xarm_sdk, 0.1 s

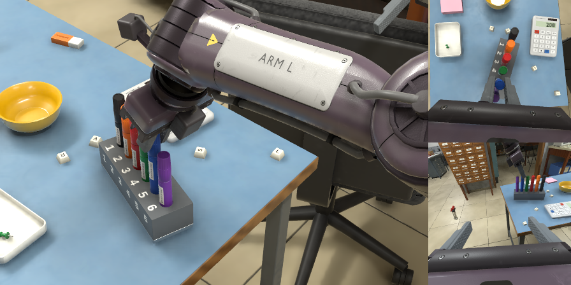R 430 -77 204, 11 92 -38, 99 -14 -4, 110. L 615 279 150, 42 -6 -91, -14 -99 0, 17. Camera 131 754 752, 46 -58 -67, -77 -63 1
right.set_servo_cartesian([429.8, -77.2, 203.8, -173.8, -67.6, 76.5])
right.set_gripper_position(850)
left.set_servo_cartesian([615.1, 278.5, 150.3, 179.9, -24.9, -8.2])
left.set_gripper_position(129)

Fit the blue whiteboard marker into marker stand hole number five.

right.set_servo_cartesian([430.1, -77.3, 203.7, -174.0, -67.6, 76.6])
left.set_servo_cartesian([615.4, 278.7, 133.3, 179.9, -25.0, -8.1])
left.set_gripper_position(0)
